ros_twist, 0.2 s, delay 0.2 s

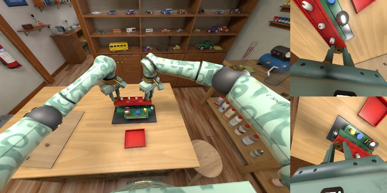R 530 -56 173, -1 0 -100, -69 73 0, 27. L 534 143 172, 0 0 -100, -69 72 0, 27. Base. Camera 128 -5 591, 69 -5 -72, -7 -100 0

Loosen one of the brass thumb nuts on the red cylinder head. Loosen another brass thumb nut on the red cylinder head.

right_twist: {linear: {x: 0.000, y: 0.000, z: 0.000}, angular: {x: -0.01, y: -0.02, z: 1.77}}
right_gripper: {position: 0.000}
left_twist: {linear: {x: -0.003, y: 0.001, z: -0.001}, angular: {x: 0.00, y: 0.00, z: 1.78}}
left_gripper: {position: 0.000}
cmd_vel: {linear: {x: 0.000, y: 0.000}, angular: {z: 0.00}}
